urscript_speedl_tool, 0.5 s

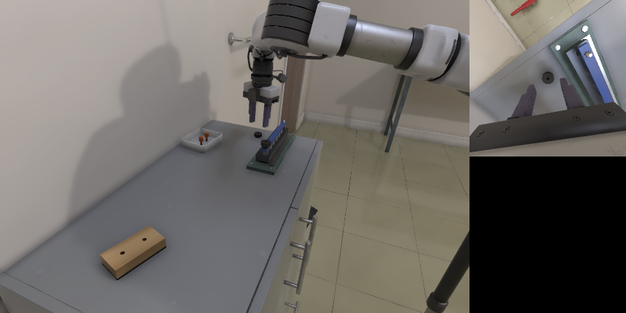R 91 360 912, 0 100 0, 73 0 -69, 46. Base. Camera 419, 2 48 88, 100 -3 0

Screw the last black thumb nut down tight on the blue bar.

speedl(in_tool([0.000, 0.001, 0.074, 0.00, -0.01, 0.45]), a=5)
rq_move(147)
set_base([0.000, 0.000, 0.000])
